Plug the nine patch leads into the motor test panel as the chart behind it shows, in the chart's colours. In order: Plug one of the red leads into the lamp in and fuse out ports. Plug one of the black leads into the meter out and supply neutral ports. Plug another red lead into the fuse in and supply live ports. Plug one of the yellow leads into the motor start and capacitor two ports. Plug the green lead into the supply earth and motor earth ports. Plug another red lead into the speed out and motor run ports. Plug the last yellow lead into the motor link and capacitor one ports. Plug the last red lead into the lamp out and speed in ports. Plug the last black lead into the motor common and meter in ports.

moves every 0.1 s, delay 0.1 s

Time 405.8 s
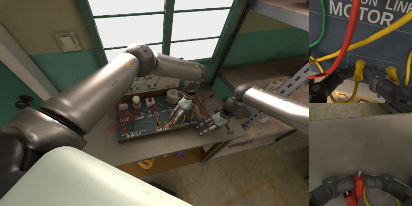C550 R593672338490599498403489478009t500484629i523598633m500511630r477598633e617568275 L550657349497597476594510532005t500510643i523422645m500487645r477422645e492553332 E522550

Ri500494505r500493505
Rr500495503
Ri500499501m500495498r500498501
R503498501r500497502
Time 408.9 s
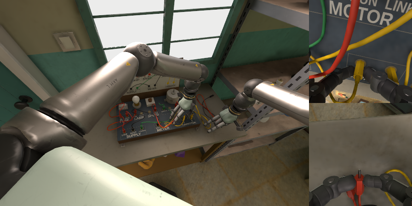C550 R602667339490599498403489478008t500485629i523590639m500511631r477589640e619563273 L550657349497597476594511532009t500512643i523422645m500485646r477422645e492552332 E522550

L498479499
L498467499t500503499m500498500
L499460499t500503500i500494497r500494497
L499460498t500503501i500487493m500499500r500486492
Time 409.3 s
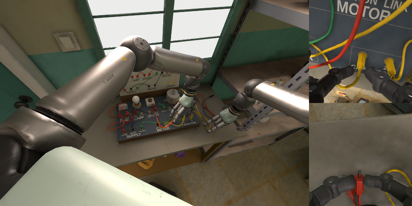C550 R602667339490599498403489478008t500485629i523590639m500511631r477589640e619563273 L549648348497597476594510532015t500516643i523422645m500483646r477422645e489547332 E522550

L498464498t500503501i500486492r500483490
L499469499t500503501i500487492r500487491
L499476499i500489493m500499501r500488491
L499486499t500502501i500491494
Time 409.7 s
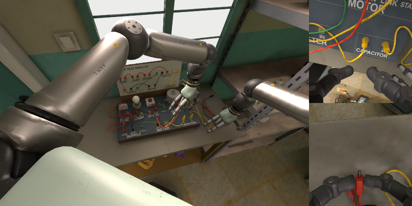C550 R602666339490599498403489478008t500485629i523590639m500511631r477589640e619563274 L549633349497597477594510532019t500518644i523408637m500482646r477407636e487537332 E522550

Li500493495r500494495
hold
Li500498498
Li500498498r500499499
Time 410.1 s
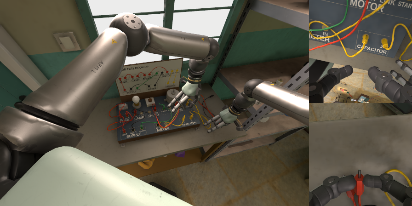C550 R602667339490599498403489478008t500485629i523590639m500511631r477589640e619563273 L549629348497597476594510532021t500520645i523399631m500481647r477398630e487535331 E522550

hold
L498500498i500497497
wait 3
R499490492i500506496m500494497r500502499 L499494501497504494500
R499482485500499501500r500503498 L499488503494508488500
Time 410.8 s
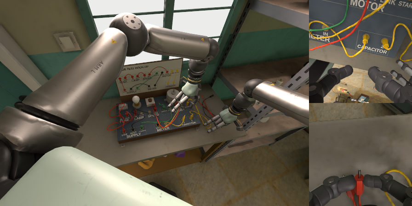C550 R602666339490599498403489478008t500485629i523590639m500511631r477589640e619563273 L550630348498597476595510531021t500520645i523400631m500481647r477398629e487535332 E522550

R498478484502495505500i500506495r500503498 L499483505493509485500
R496478487503490510500t500504498r500504497 L500481506493509484500
R493476490504487512500i500504497r500502498 L503477508494510483500
R490475494505486512500 L504475510494510483500
